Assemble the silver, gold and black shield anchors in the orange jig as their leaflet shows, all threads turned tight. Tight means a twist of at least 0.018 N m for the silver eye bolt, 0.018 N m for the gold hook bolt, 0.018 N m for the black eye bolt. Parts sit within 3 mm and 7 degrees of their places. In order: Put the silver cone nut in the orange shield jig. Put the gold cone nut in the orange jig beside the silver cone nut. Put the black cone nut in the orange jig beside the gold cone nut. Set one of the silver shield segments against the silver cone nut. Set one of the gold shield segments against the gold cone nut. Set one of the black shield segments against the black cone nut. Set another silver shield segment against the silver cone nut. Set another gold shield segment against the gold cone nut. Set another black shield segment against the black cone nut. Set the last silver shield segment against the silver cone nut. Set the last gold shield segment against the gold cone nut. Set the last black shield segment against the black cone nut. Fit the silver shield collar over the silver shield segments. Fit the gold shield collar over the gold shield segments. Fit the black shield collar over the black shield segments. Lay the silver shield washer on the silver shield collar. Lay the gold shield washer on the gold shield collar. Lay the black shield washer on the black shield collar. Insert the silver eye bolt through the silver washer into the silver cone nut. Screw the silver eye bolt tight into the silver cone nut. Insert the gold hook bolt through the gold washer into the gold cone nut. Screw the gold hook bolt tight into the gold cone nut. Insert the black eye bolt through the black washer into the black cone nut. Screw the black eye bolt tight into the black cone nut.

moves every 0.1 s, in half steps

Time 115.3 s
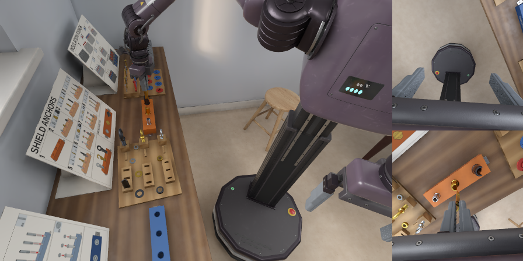C548 R457640432501600500530500595005e516522430 L574588279500600500408500539110e641476293

R501560506500502502500e478544497
R502564502e480548497
R502556500
R502544500
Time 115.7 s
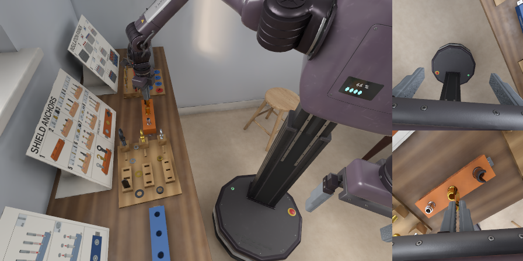C548 R456654432500600500531500595005e512531429 L574588279500600500408500539110e641476293

R502526500
R504510501
R504502501
hold
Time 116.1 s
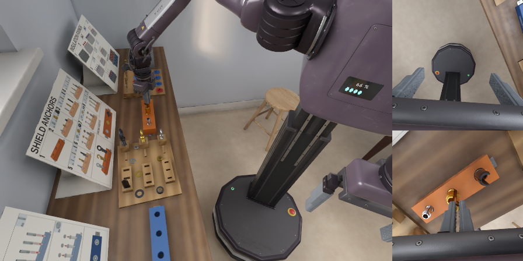C548 R456658432500600500531500595005e510533428 L574588279500600500408500539110e641476293

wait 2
R502498498
hold
R503502496
R501504494
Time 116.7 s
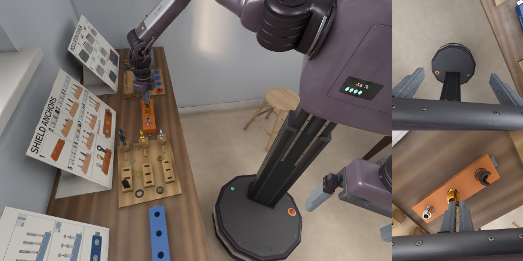C548 R456658432500600500531500595005e510534428 L574588279500600500408500539110e641476293

R501508496
R502512498
R502514500
R502514500
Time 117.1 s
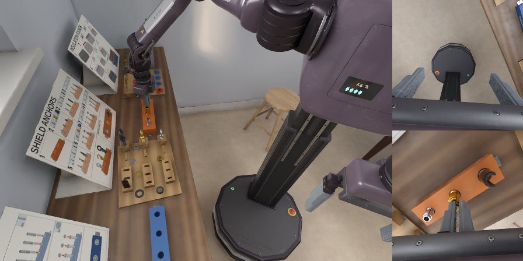C548 R456661431500600500531500595005e509535427 L574588279500600500408500539110e641476293

R504510501
R502504500
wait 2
R504498501500500500510
hold
